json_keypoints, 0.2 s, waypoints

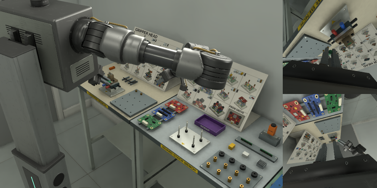R 399 -310 1107, 19 68 -71, -97 26 -1, 21. L 427 53 972, 65 -28 -71, 75 40 53, 10. Base. Camera -597 -877 1774, 69 47 -54, 56 -83 -1
{"right": {"points": [376.8, -392.0, 1192.0, 419.2, -315.6, 1107.3, 379.3, -304.9, 1107.0]}, "left": {"points": [349.5, 86.0, 1056.8, 438.7, 58.9, 979.8, 416.1, 46.7, 963.8]}, "base": [0.0, 0.0, 0.000]}

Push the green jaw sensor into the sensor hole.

{"right": {"points": [376.9, -392.3, 1192.0, 419.3, -315.8, 1107.2, 379.5, -305.1, 1107.0]}, "left": {"points": [348.2, 104.7, 1061.5, 435.1, 84.2, 980.7, 422.9, 69.7, 973.8]}}
